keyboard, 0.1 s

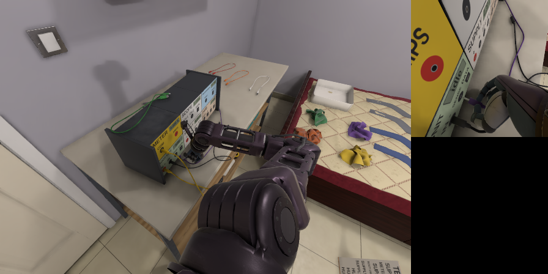R -91 532 409, -70 67 -24, 39 64 66, 1, tips 14 29 91, 17 46 93, 6 38 52, -8 36 47, -19 35 42. Base. Head -65 44. Camera 1367, 0 70 71, 100 0 0

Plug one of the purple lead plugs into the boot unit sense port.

> x1
